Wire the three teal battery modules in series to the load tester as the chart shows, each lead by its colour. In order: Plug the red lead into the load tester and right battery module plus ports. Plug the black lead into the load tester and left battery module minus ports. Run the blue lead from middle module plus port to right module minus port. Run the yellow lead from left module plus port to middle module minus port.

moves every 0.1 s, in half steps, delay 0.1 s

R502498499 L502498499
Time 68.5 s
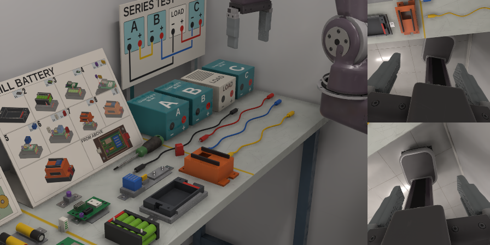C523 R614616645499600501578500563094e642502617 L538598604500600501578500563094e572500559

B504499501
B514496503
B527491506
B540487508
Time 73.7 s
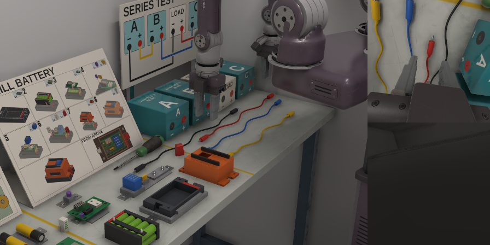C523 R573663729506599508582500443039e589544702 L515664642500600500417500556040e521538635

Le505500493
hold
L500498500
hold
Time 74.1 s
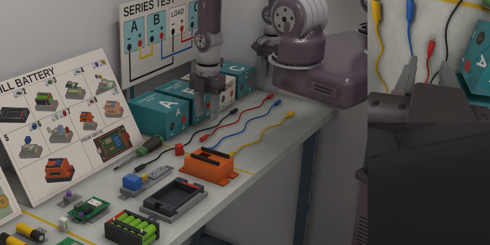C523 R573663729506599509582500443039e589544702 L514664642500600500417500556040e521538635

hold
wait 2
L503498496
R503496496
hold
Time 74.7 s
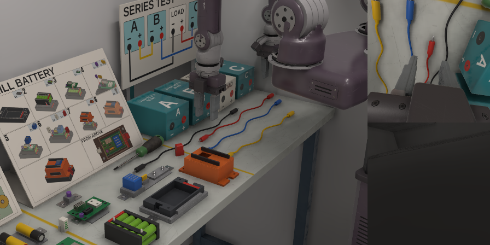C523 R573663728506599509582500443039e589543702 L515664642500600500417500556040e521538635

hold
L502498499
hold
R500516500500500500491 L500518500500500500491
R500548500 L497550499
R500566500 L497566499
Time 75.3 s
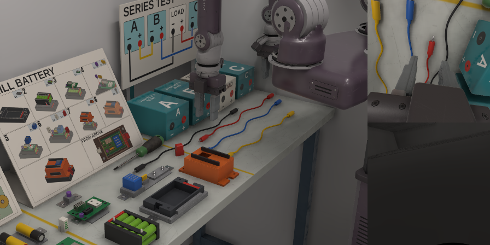C523 R573666729506599508582500443030e588548703 L515667642500600500417500556031e520543637

R499562503500500500497 L496562500502498499497
R500546500 L497548499
R504532498 L501534497
R503520496 L503522496
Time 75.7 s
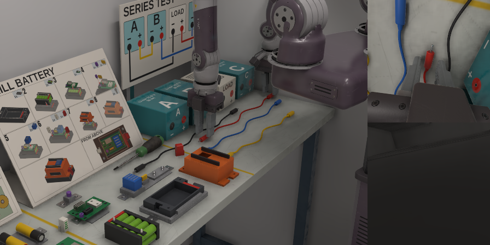C523 R572678729506599508582499443027e586557705 L514680642501600500417501555028e516554639

R501514497 L502514499
R500508500 L500508500
Le528508475
Le528506475
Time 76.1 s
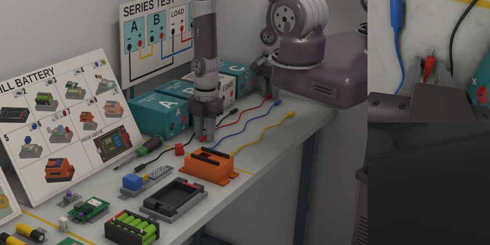C523 R572681729506599508582500443027e586560705 L514683642501600500417500555027e516556639

Le528506475
R501500497500500500472 L502502499500502500473
Le529506472
L503502496500500500500
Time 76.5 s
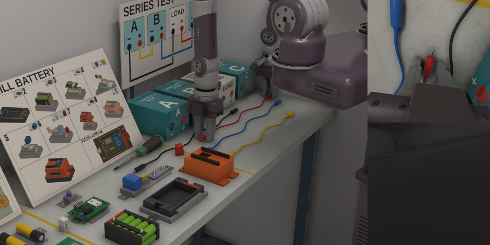C523 R572681729506599508582500443012e586560705 L513683642500600500417500556013e516556639

Le529506472
Le529506472
Le529506472
Le529506472
Le529506472
Le529506472
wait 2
R499486498500490500500 L504476500500510500500
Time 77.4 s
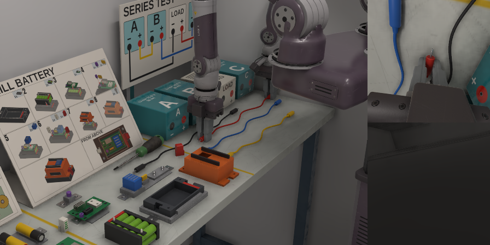C523 R572681729506599508582500443012e586560705 L513683642500600500417500556012e516556639

R498470496498480501500 L506450504500520500500
R497452495498472501500 L508422507500528500500
R498446492499466498500 L511408508497534499500e537418480
R496442491499462498500 L510400511499538498500e545414469
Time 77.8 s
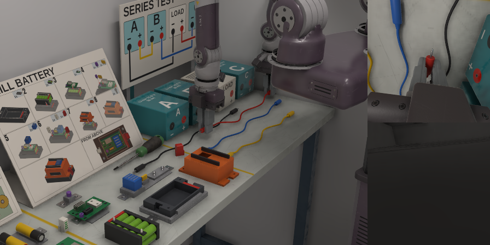C523 R572674728504600509590500457012e587551704 L515671644500600501427499568012e522542636

R496444491497462499500 L511402513499540498500
R494444492497462499500 L516408523499540498500
R495444494499462498500 L525414537499540498500
R495444494500464500500 L536432554500538500500
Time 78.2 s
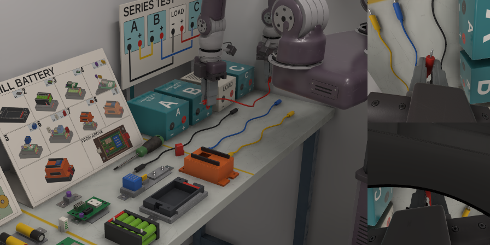C523 R570662727503600509599498485012e588541700 L517651648500600500450500586012e532525631

R496444493500464500500 L543450568500538500500
R496444496499462498500 L548472579499538498500
R496442496499462498500 L551488584499538498500
R494444501499464498500 L551496586502538499500
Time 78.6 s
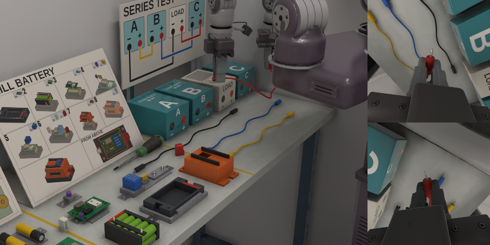C523 R569650726501600510599498513012e591530696 L527642663500600499476501597012e542523636

R496450506499464498500 L553498585504540498500
R496474520499462498500 L554500587505540497500
R496504529500462500500 L554500587505538497500
R496530524500462500500 L551504586505538497500
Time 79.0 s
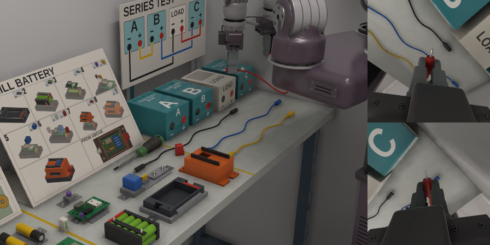C523 R568642728500600509592497540012e594528696 L538641682500600501504499600012e550527644

R496546515502462499500 L549512585505538497500
R495554507502462499500 L545530578505538497500
R497556504500464500500 L536552569505538497500
R497556504500464500500 L522574549504538500500
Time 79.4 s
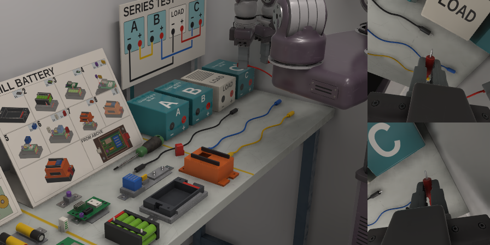C523 R567652732498600510577495564012e590536701 L547646699502600503532497595012e554538653

R496556502501464502500 L511588530504538500500
R496554500501470502500 L502590513503526501500
R497554499499476503500 L496586504503512501500
R497550499501486502500 L496570500
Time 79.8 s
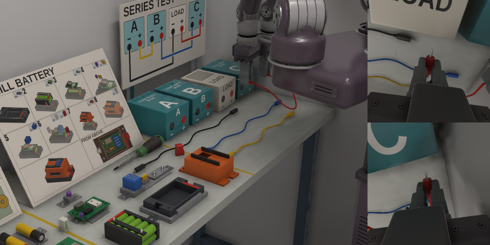C523 R566665733496599510560495580012e588546705 L549664705503600503552496585012e554554660

R496540497 L496550500
R498522496 L497524499
L499506498
hold
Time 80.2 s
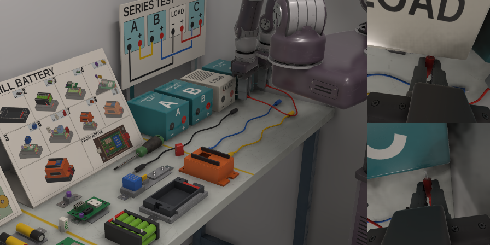C523 R566672733495599510557495582012e587552707 L548674706502600504552495585012e554560662

hold
L501498497
hold
R498498496
hold
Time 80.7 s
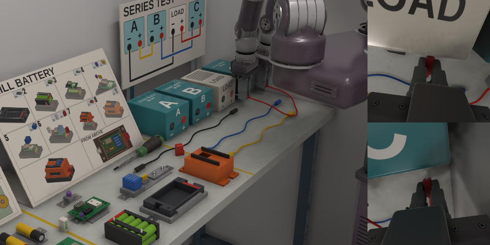C523 R566672733495599510557495582012e586552707 L548674706502600504552495585012e554560662

hold
hold
R493498504 L497498499
R488498508 L496496502
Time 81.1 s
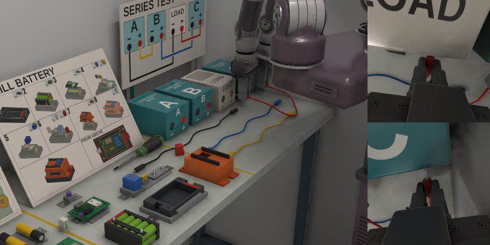C523 R565672734495599510557495582012e586552707 L548674706502600504552495585012e553560662

R488498508 L493496504
R489496505 L489498505
R487496506 L489498505
R487498506 L488498504
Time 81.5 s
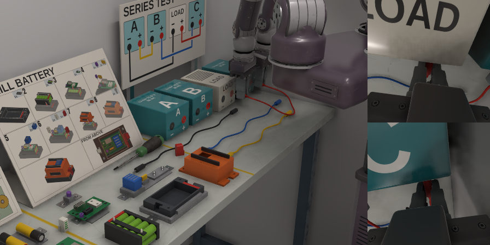C523 R562672736495599510557495582012e585553707 L546673707503600504552495585012e552561662

R486500507 L485498505
R480498510 L482498509
R474498515 L475498517
R469498520 L469498520
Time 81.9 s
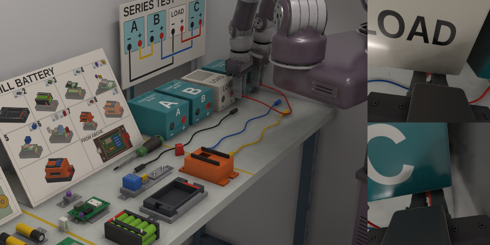C523 R560672737496600509557495582012e584555707 L543673709503600503552496585012e550564662

R469498520 L475498517
R477500516 L481498512
R493498504 L498498501
R504498496 L511498495
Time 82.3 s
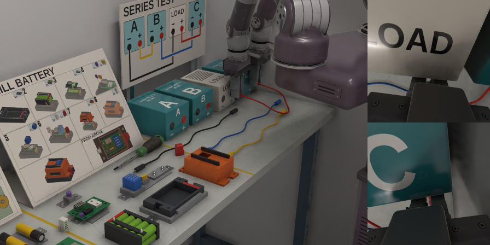C523 R559672738496599509557495582012e584556707 L542673709503600504552495585012e550564662

R505498493 L512496492
R505498493501498502500 L512496492
hold
hold
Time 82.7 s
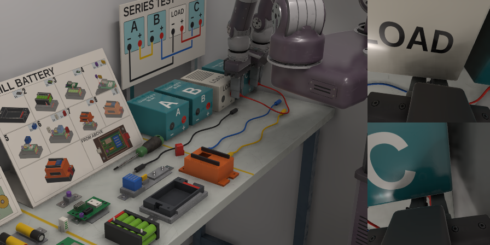C523 R559672738494599510556495582012e585554707 L542674709502600505552495585012e551563662

R504496494500500500518 L509496491499502498518
hold
hold
hold
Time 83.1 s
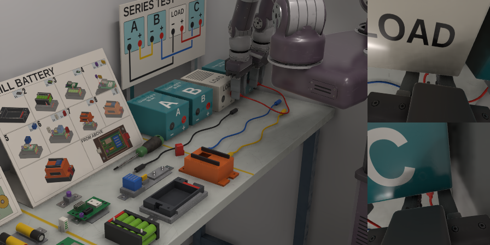C523 R560672737494599510556495582030e585554707 L544673708502600504552495585030e551562662

hold
R497500499
hold
hold
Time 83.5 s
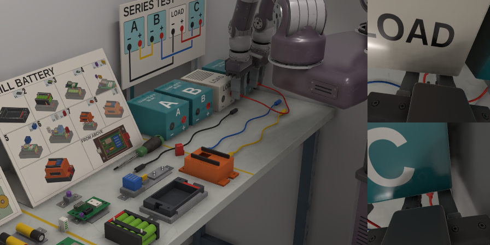C523 R560672737494599510556495582030e585554707 L544673709503600504552495585030e551562662

hold
hold
R503486496500508500500 L505472493500492500500
R504474494498516501500 L510446484500482500500
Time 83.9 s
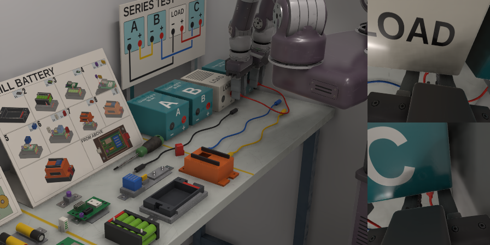C523 R560671737494599510558495581030e585553707 L544672708503600504551495586030e551560661

R508460489499524503500 L513438458497474499500
R514456484499530503500 L506450430496472500500
R518458478496534502500 L478468415496470502500
R519466471496534502503 L449484407496468502500
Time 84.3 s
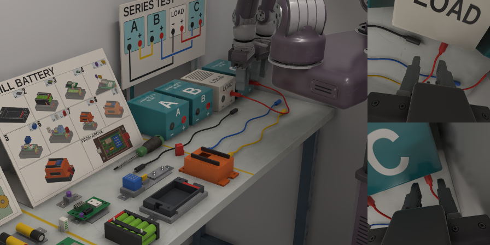C523 R563663734495599510574497567030e587545704 L544661696501600503532496595030e551546656

R505476464496534500500 L436492402494468501500
R490482458496532500500 L434494403494468501503
R481486456496532502500 L433494404496468500500
R476490456495532503500 L434492403498466501500
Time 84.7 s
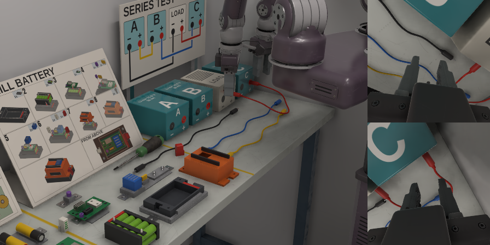C523 R562659726496600508588500547033e586540699 L530660676501600501509499600033e541539648

R474490457496532504500 L437492404498466501500
R474490457498532505503 L437492404498468501503
R473492460498532505500 L435492405498468501500
R473492460499532507504 L434494408498468501500
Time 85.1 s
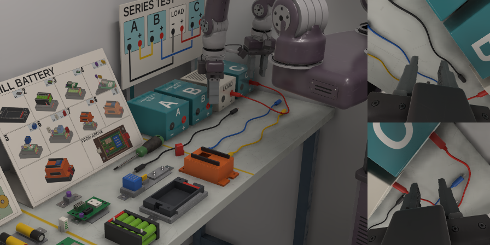C523 R556657717494600507597504525033e583538694 L516658656501600501485499599036e529535637

R473490460499532507500 L436494407498468501500
R473490460496534506505 L436494407498468501500
R473490460496532506500 L436494407498468501500
R473492460497532508500 L437494408499468503504
